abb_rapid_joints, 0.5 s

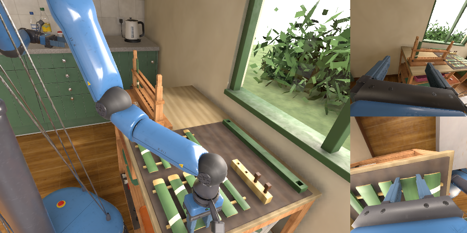R joints 96 19 66 0 -85 -145, 33 -679 23, 0 0 -100, -76 65 0, 40. L joints 50 25 71 83 -107 94, 527 418 294, 54 -83 -14, -84 -55 0, 94. Torso joints 779. Base. Camera -319 -737 589, 78 35 -52, 45 -89 7
T_ROB_R: MoveAbsJ [95.7,19.1,65.5,-0.2,-84.8,-145.4], vmax, fine, tool0;
T_ROB_R: g_MoveTo 39.8;
T_ROB_L: MoveAbsJ [49.9,25.1,70.8,83.2,-107.4,93.7], vmax, fine, tool0;
T_ROB_L: g_MoveTo 94.0;
Set_torso [779.3];
Set_base [0.0,0.0,0.0];

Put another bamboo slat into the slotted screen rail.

T_ROB_R: MoveAbsJ [95.0,17.8,70.4,-0.4,-87.9,-145.6], vmax, fine, tool0;
T_ROB_R: g_MoveTo 30.4;
T_ROB_L: MoveAbsJ [49.9,25.2,70.6,83.2,-107.4,93.6], vmax, fine, tool0;
Set_base [0.0,0.1,0.0];
